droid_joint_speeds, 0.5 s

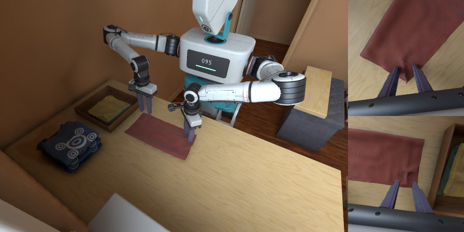R joints 111 56 -105 126 -80 85 -111, 367 -214 57, 3 0 -100, 0 -100 0, 37. L joints 111 19 -112 111 -76 69 -137, 375 37 15, 1 -2 -100, -67 -74 1, 39. Torso joints 206. Base. Camera 874 248 690, -61 -35 -71, -50 87 0

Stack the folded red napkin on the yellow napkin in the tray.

[0.00, 0.00, 0.00, 0.00, 0.00, 0.00, 0.00, 0.71, 0.04, 0.02, 0.05, 0.00, 0.06, 0.06, -0.02, 0.67, 0.000, 0.000, 0.000, 0.000]
